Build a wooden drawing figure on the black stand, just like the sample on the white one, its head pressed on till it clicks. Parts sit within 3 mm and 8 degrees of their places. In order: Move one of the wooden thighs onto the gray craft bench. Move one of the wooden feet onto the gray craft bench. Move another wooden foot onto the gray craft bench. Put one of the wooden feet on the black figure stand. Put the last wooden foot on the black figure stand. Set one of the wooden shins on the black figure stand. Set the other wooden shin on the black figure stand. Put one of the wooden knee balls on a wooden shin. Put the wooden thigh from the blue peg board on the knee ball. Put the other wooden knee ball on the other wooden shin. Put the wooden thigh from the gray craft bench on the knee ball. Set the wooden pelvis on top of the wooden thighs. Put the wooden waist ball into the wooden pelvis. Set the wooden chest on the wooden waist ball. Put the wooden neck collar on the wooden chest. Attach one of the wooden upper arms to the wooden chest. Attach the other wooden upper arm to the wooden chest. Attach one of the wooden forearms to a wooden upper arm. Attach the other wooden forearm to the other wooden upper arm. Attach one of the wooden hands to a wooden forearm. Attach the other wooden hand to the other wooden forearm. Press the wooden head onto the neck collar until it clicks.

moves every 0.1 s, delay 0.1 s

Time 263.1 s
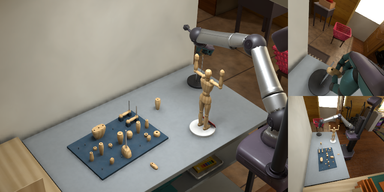C537 R574828767485597519578500562006t518532606i518561608m507544566r490542559l478541553e617754673

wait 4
R500499499500500499500m500500501r500499501l500500501
R500499499501500498500
R500500499
R501502500501500498500
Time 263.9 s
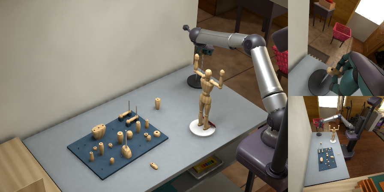C537 R574828767486597519578499562006t518532606i518561608m506544567r490541560l478540554e617754672

R501504500
R501506500
R500505499
R501505499
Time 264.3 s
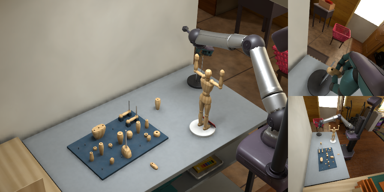C537 R574829767487597520578498562006t518532606i518561608m506544568r490541560l478540555e616755673

R501504499
R501503499
hold
hold
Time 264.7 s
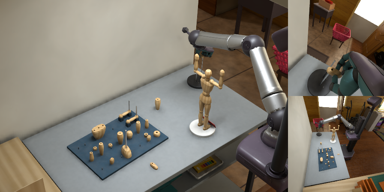C537 R574831767487597520578498562006t518532606i518561608m506544568r490541560l478540555e616756673

hold
R500508499
R500517499t499502499m500500499r500501499l501500499
R500526499
R501530499m500501498r500501498
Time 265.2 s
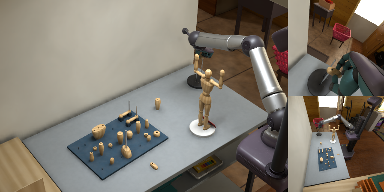C537 R574833767487597520578498562006t518532606i518561608m506544567r490541560l478540554e615756673

R501532499e498515508
R501533499
R501533499
R501533499
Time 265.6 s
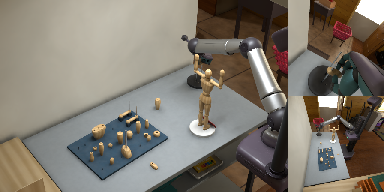C537 R574843767487597520578498562006t518532606i518561608m506545566r490542558l479540553e615761676

R501533499
R501533499
R501533500
R501533499
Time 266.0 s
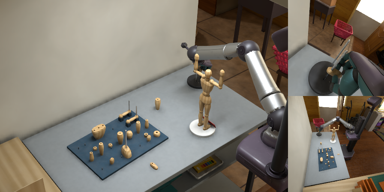C537 R574855767487597520578498562006t518532606i518561608m506545565r490542558l479540553e613766678

R500534499t500502499l500501499e496521507
R499535499t501503498i500497499m500500501r500500499e496523507
R497539499t500504498i500496499m500499503r500500498l500501499
R496535501t500504499i500496499m500500501r500501498l500500499
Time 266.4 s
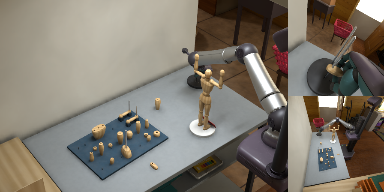C537 R575864767487597520578498562003t518534605i519557606m506545563r490542558l478541553e612771680

R500515500t500504499i501495499m500500499l500500499
Rt501504499i501496499
Rt501505499i501495499
R501500499
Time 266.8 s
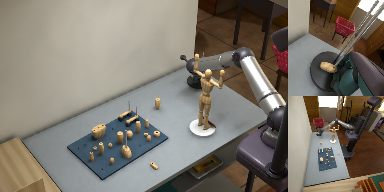C537 R574873767487597520578498562000t518538604i520552605m506545563r490543556l478541551e610776681

Rm500501499r500500499l500501499
Rt500502500i500499500m500500499
Rt499496501i499506501m500499504r500498502l501499502
Rt499491502i498514502m500499506r500498504l502496505
